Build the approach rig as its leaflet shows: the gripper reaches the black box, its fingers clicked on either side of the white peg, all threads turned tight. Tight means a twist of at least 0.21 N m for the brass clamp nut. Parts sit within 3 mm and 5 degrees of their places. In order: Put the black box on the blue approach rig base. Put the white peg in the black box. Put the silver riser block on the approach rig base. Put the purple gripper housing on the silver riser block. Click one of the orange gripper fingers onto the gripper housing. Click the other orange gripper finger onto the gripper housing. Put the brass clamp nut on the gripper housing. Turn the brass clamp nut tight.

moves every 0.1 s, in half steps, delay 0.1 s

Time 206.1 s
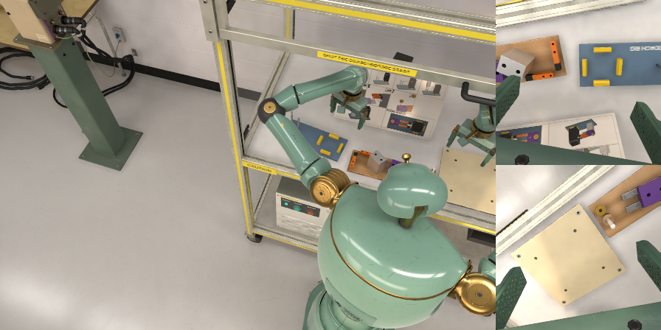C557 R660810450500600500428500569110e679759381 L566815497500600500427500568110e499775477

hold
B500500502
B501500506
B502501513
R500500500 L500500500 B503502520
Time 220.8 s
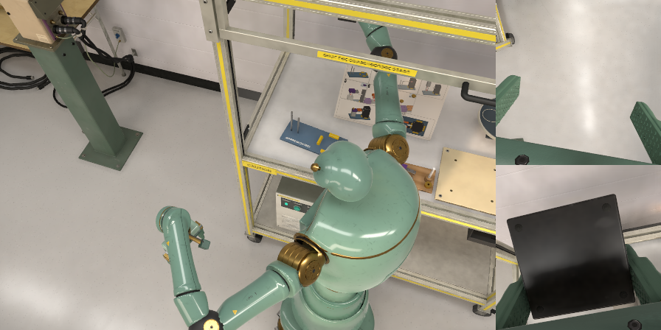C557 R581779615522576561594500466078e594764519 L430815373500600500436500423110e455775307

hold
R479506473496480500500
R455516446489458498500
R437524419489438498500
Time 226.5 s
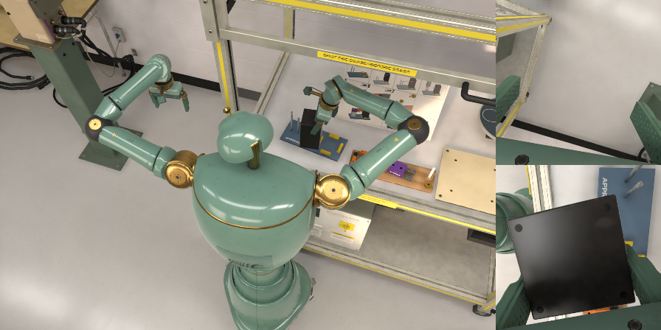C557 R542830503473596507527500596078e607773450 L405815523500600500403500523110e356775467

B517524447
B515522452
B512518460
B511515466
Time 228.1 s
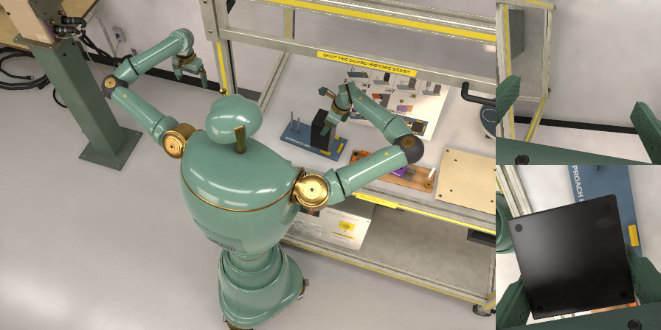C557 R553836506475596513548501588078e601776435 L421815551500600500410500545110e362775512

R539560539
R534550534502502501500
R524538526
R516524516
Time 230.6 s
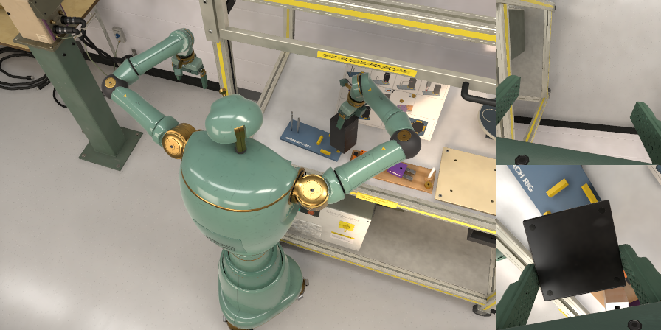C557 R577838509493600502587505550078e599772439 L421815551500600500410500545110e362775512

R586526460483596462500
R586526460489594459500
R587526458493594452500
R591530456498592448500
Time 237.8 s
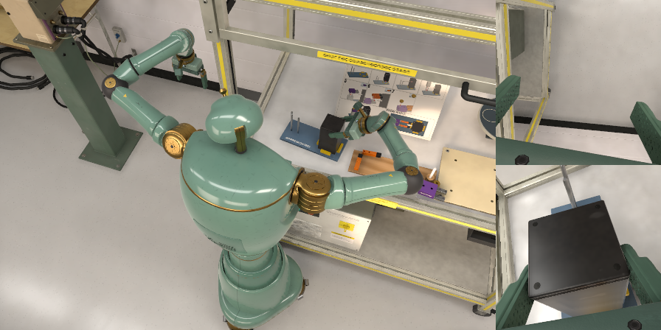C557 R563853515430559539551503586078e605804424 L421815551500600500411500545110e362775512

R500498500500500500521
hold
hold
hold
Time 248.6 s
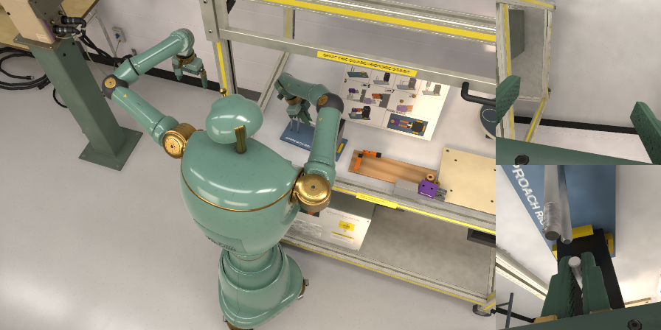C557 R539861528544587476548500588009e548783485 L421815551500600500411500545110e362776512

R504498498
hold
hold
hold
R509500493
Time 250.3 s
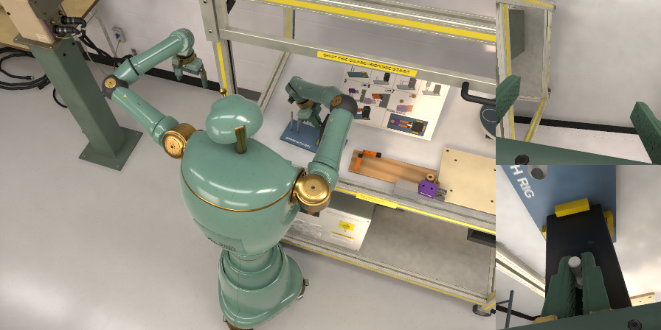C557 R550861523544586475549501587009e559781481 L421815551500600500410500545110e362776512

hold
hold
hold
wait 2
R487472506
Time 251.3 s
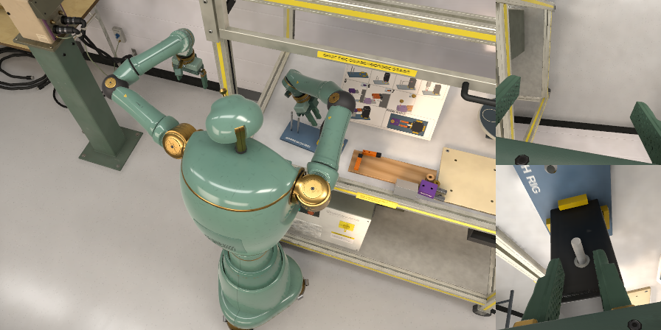C557 R546847524544586475548501588031e555770480 L421815551500600500410500545110e362776512

R557424427484494495535
R581448410482494494500
R588466406481492493500
R592488406479492492500
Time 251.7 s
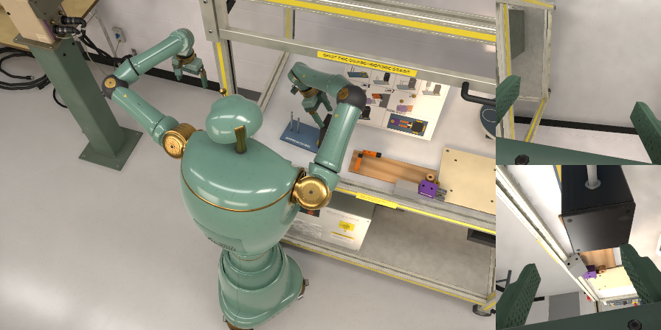C557 R555833511547583469544508589080e563759471 L421815551500600500411500545110e362776512

R595508410479492492500e560490449
R598522412478492494500e566508451
R600528413478492494500e574524446
R598528412478494494500e577536441
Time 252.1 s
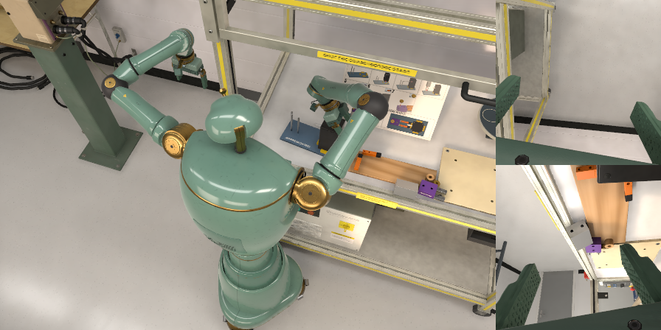C557 R575834491553575461539519590080e577756459 L421815551500600500410500545110e362775512

R596528415481494493500e569536438
R594538419481492493500e557534443
R591548428480494495500e544538456
R581566450482494494500
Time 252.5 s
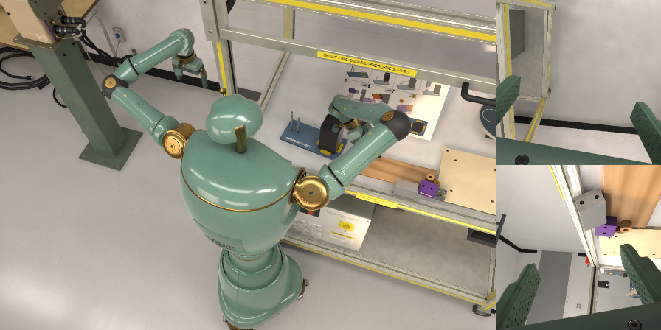C557 R596840473558567454535530589080e591763446 L421815551500600500410500545110e362775512

R571582474487494495500
R558590492490496497500
R546592504494498499500
R535580507496498500500
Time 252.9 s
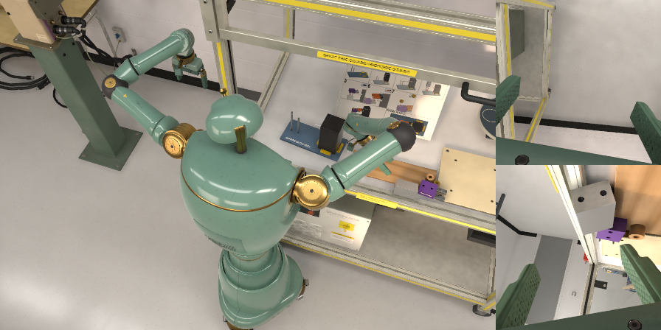C557 R611857466561560449533539586080e596774445 L421815551500600500410500545110e362775512

R526556504498496499500
R513530501
R503510499500498500500
hold
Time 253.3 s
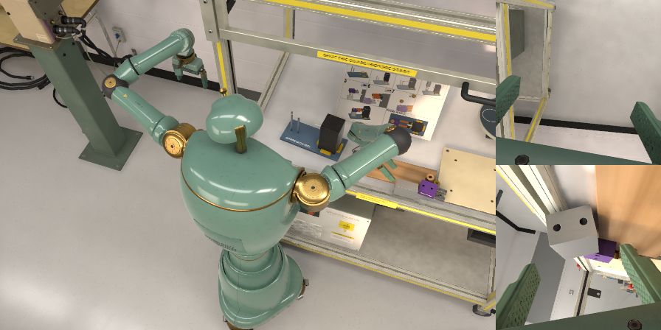C557 R617869467562559448533541585080e596784449 L421815551500600500411500545110e362775512

hold
R517506487500500500486
R533512475497502501500
R540518468e517522475
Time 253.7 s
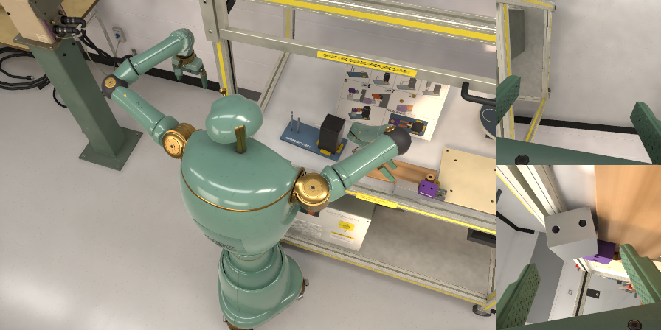C557 R618870467562558448532541585080e597784448 L421815551500600500410500545110e362775512

R537522468e519522467
R533526471e515524474
R529524475e510522483
R523520481e506516490
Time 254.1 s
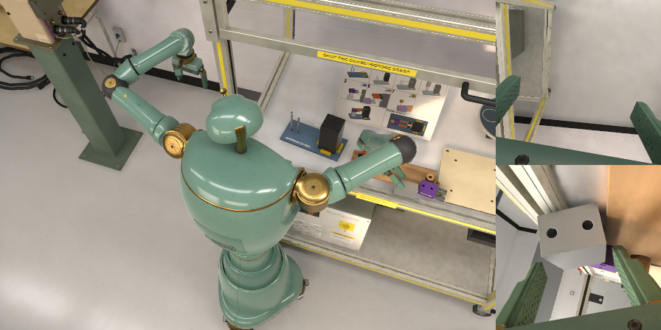C557 R626875460562558447533542584066e600788442 L421815551500600500410500545110e362775512

R515514486500500500500e504512493
R507506492e503508495
hold
hold
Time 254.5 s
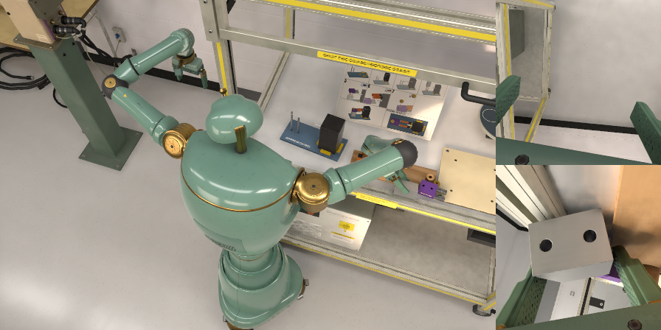C557 R630878457562558447533543584066e601791440 L421815551500600500411500545110e362775512

R500500500
R500500500500500500479
hold
hold
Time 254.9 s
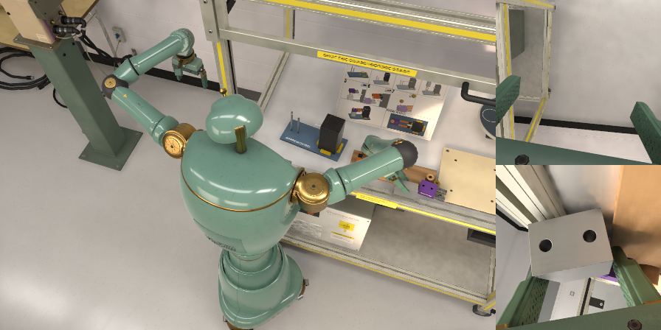C557 R630878457562558447533543584056e601791440 L421815551500600500410500545110e362775512

hold
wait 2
R497478501
R494452503e505472484
R484428507504500498500e505456480
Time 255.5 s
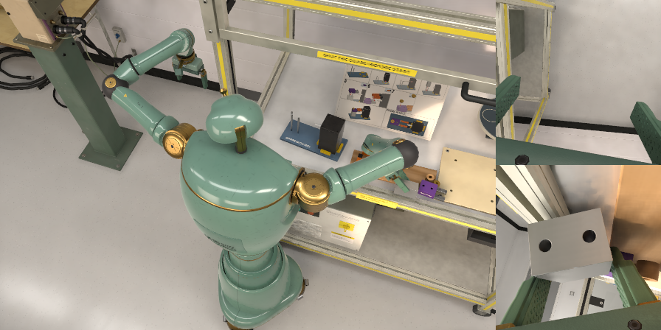C557 R629875457562558447533543584056e601790440 L421815551500600500411500545110e362776512

R473410514509504496500e501446479
R456402532523508493500
R441404549538514487500
R433408555545516487500
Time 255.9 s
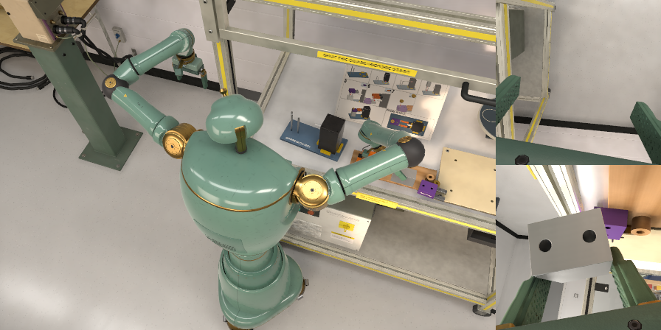C557 R622857463562563453537529588056e602779434 L421815551500600500410500545110e362775512

R429408558547518488500
R425410560550520490500
R422414566552522494500
R415424570553524496500
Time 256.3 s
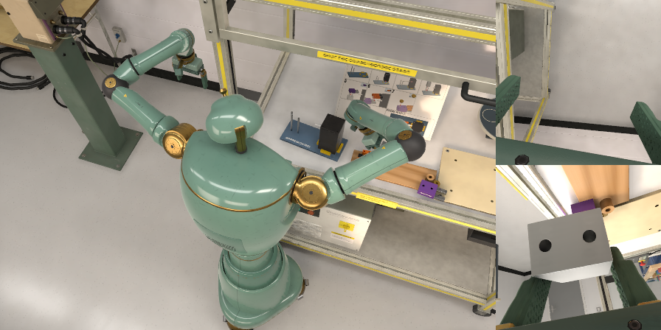C557 R605836477562573471552490585056e599767433 L421815551500600500410500545110e362775512

R408436574555526497500e485492533
R403454575558528499500e483498541
R395466580562530502500e473496554
R391478582562530504500e470506563
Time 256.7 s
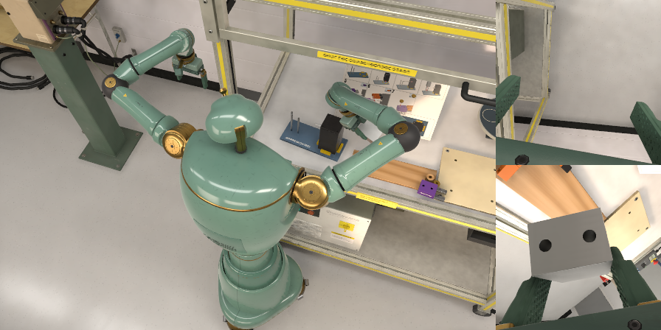C557 R587826492559580489566461564056e596765439 L421815551500600500411500545110e362775512

R390486584562532509500e466508566
R389490583559532514500e463514567
R390490581559532518500e457514565
R392492581559534523500e458518559
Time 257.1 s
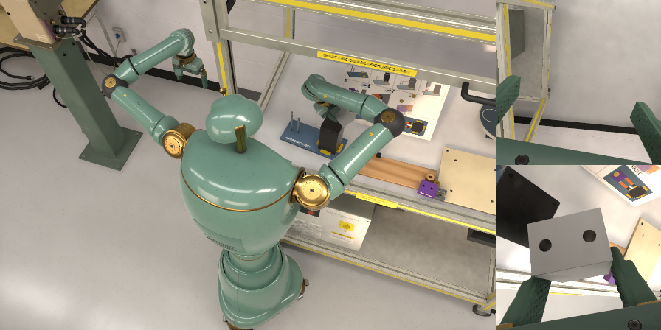C557 R564823510554584512580445525056e588767453 L421815551500600500410500545110e362775512

R392500581556534526500e453522560
R399518577556534531500e454524554
R407534575559534534500e460522544
R418550568557534538500e470530536
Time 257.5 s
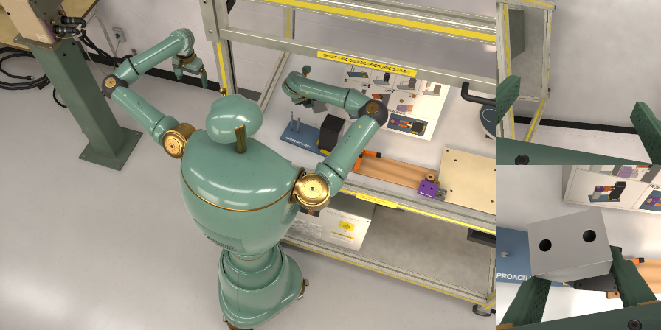C557 R543826527543583535590461481056e579771466 L421815551500600500411500545110e362775512

R429556558551532539500e472536532
R445550546541526533500e478534526
R460534532527516525500e483524518
R476516516515508514500e490510508
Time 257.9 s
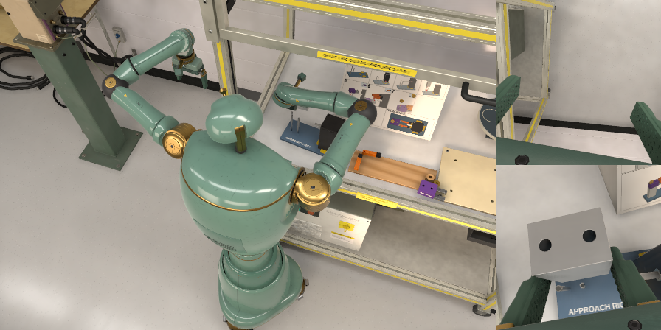C557 R529837540532577555588497453056e572779474 L421815552500600500410500545110e362775512

hold
R498498499503500502500
hold
hold
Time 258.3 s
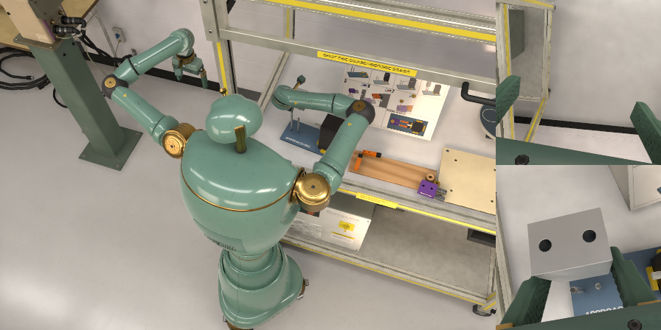C557 R528839541531577556588500452056e571780474 L421815551500600500411500545110e362775512

R488502481e493484500
R476506465e484476504
R477504468e484476504
R484504479e489484503
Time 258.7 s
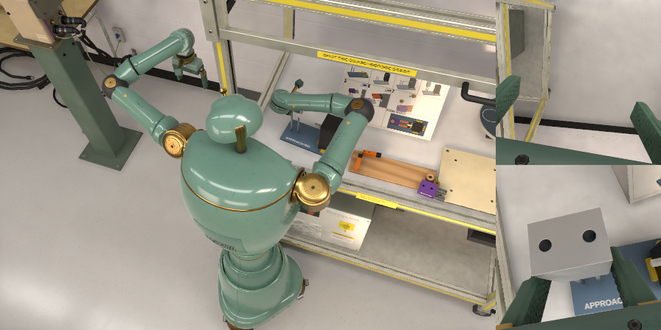C557 R525840536531577557588500452056e570778474 L421815551500600500410500545110e362775512

R494508490e492490502
R499512495e495494501
R499512497e494498503
R498512499
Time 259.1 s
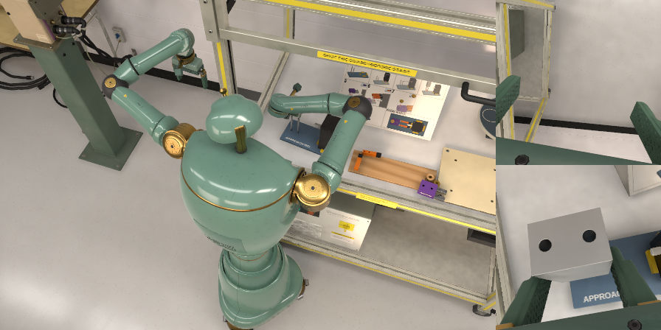C557 R524842535531577556588500452056e568775475 L421815551500600500411500545110e362776512

R498506499
R499502497
hold
hold
R499518497e492504505
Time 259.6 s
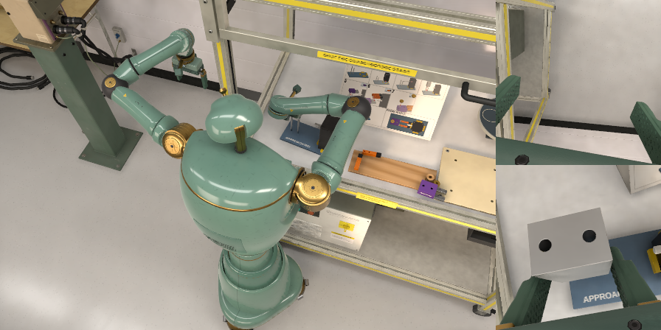C557 R524844535531577556588500452056e568776476 L421815551500600500411500545110e362775512

R499540497e488508509
R498554499e488518512
R498562499e487534513
R499566497e490544513
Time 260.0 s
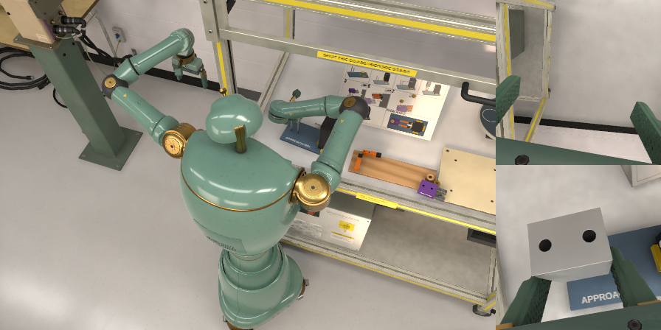C557 R524852535531577557588500452056e566779477 L421815551500600500410500545110e362775512

R499566497e491546511
R499564497e489546510
R499562497e494546506
R499546497e492534505
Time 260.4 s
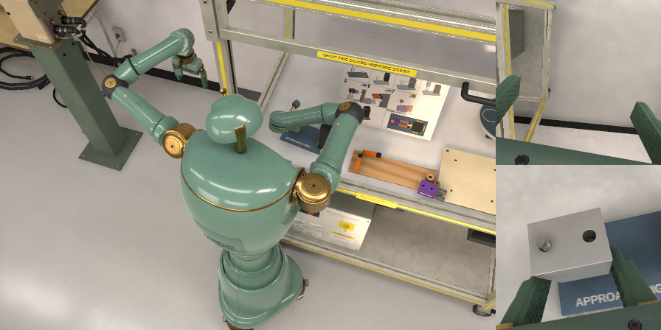C557 R524868535531577556588500452056e564789480 L421815551500600500411500545110e362776512

R499526497
R498510496
hold
hold
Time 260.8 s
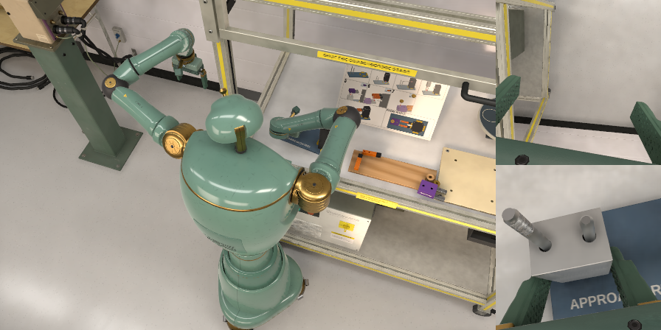C557 R524875535531577556588500452056e563794480 L421815551500600500411500545110e362776512

R499496497
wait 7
R499498497500500500520
hold
hold
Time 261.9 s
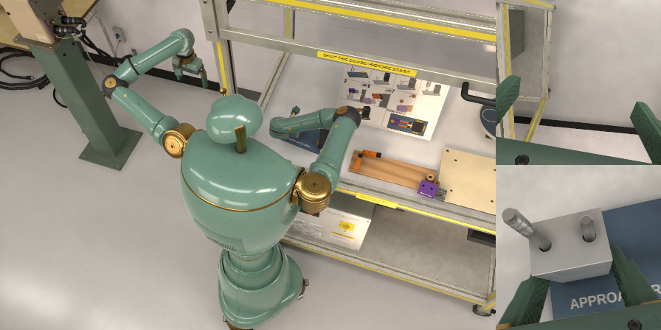C557 R524875535531577556588500452073e563794480 L421815551500600500411500545110e362775512

hold
hold
R500500500
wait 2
R489474480
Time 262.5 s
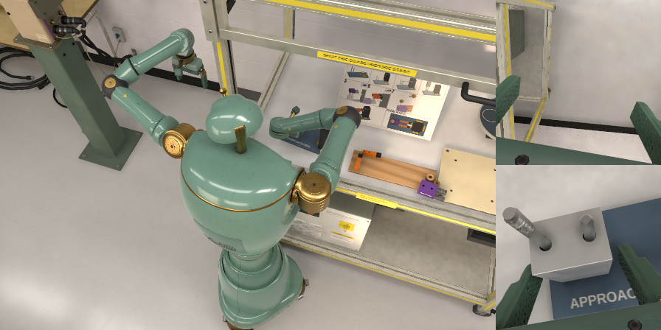C557 R524875535531577556588500452076e563794480 L421815551500600500410500545110e362776512

R481446457
R488428433500504504500e502426492
R506430415497512510500e521420480
R545456408495520516500e565454457
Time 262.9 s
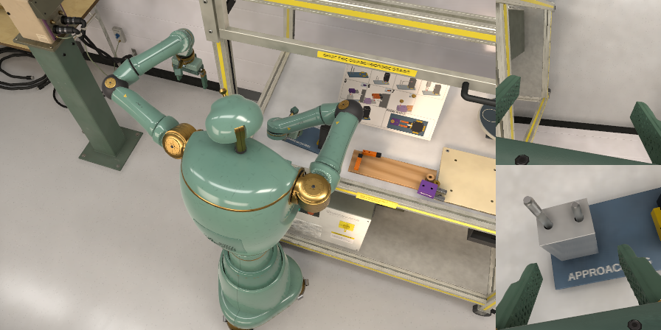C557 R521863524530577556587502450076e564785480 L421815551500600500411500545110e362776512

R584484408496526523500e603490431
R606502411495532527500e619508408
R610508416494534526500e621514385
R609508421492532525500e610516365
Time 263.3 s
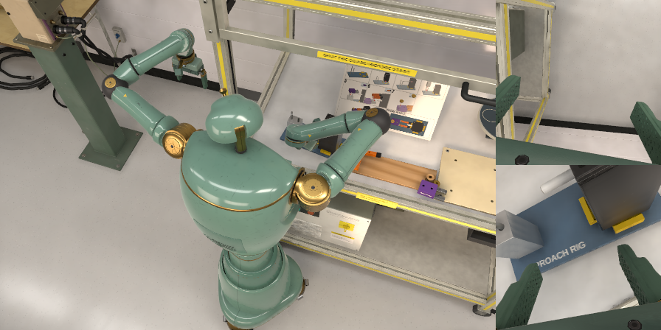C557 R538860505526584548573515434076e583780465 L421815551500600500411500545110e362776512

R612506424493534524500e597518346
R615506426493536524500e577520334
R616508429492536521500e554522332
R618506433491536520500e533524334
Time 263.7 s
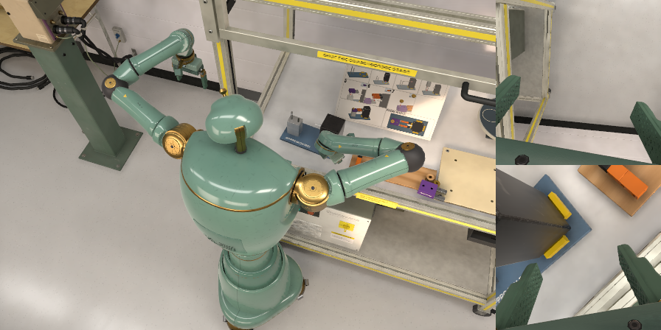C557 R566862486520591536547524415076e606785423 L421815551500600500411500545110e362776512

R615506438491536520500e511530347
R618506442492536518500e496532365
R621506444490536517500
R624504447490536517500
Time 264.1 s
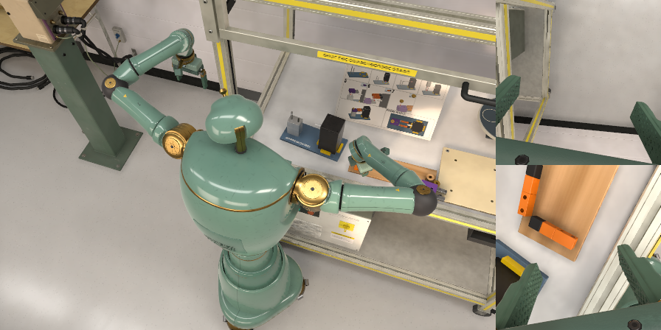C557 R588863475515595527523523406076e606790399 L421815551500600500411500545110e362776512

R624504450488536516500
R624504455487536513500
R625506457487538513500
R627504461487538511500
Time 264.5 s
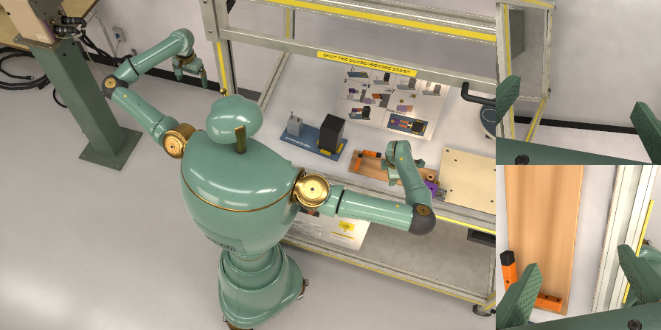C557 R614864464508598517495517402076e603794385 L421815551500600500410500545110e362776512

R630504465487538511500
R627504470486536508500
R624504475486534508500e517482570
R602502481488528505500e515484574
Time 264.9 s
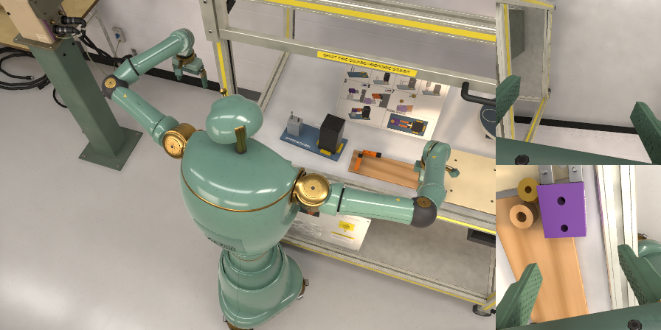C557 R642866456502600505466506406076e605793391 L421815551500600500411500545110e362776512

R574498488492520502500
R538500495496512500500
R512498500497504498500
hold
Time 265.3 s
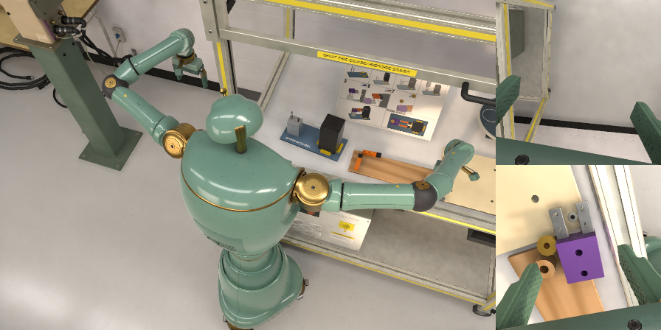C557 R655866453499600501454500411076e607791403 L421815551500600500411500545110e362776512

hold
hold
hold
R498498503500474500506
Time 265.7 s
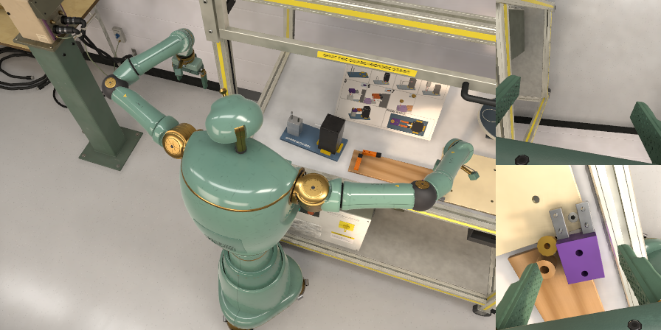C557 R655866453500600500455500411076e607791403 L421815551500600500410500545110e362776512

R495496509500446500500
R494496515500422500500
R493494519500406500500
R492494521500400500500
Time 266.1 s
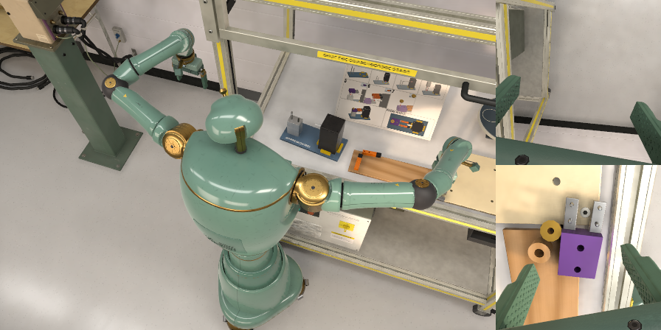C557 R654865456500600500498500400082e607791404 L421815551500600500410500545110e362775512

R492494521500398500500
R493496519500398500500
R493496519500402500500
R494496515501418498500
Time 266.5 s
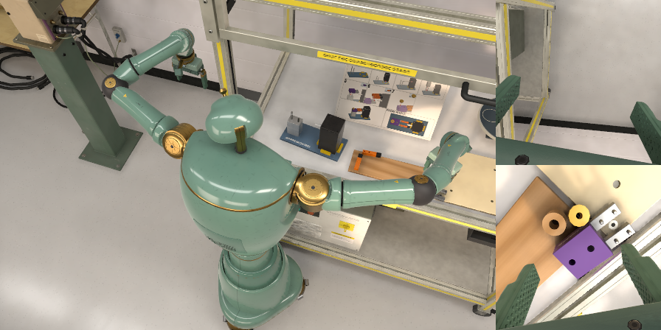C557 R652864460500600500568500426082e607790407 L421815551500600500411500545110e362775512

R495496509501442498500
R497498505500470500500
hold
hold
